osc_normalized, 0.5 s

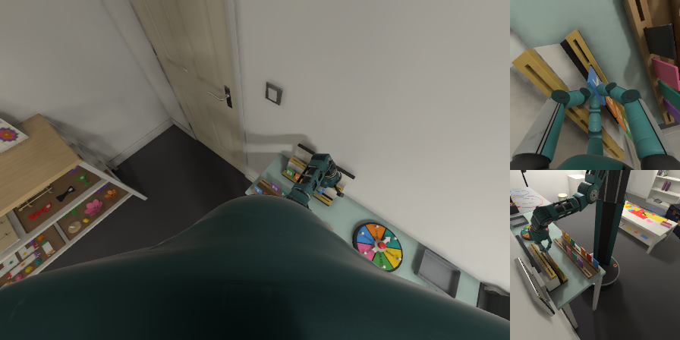R 452 -299 908, 0 -2 -100, 9 100 -2, 0, tips 0 -6 151, 10 6 152, -5 3 151. Base. Camera 94 6 1717, 46 4 -89, 9 -100 0

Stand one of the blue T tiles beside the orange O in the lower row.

[0.003, 0.000, -0.089, 0.000, 0.000, 0.000, 0.48, 0.000, 0.000, 0.000, 0.000, 0.000, 0.000, 0.000, 0.000, 0.000, 0.000, 0.000, 0.000]
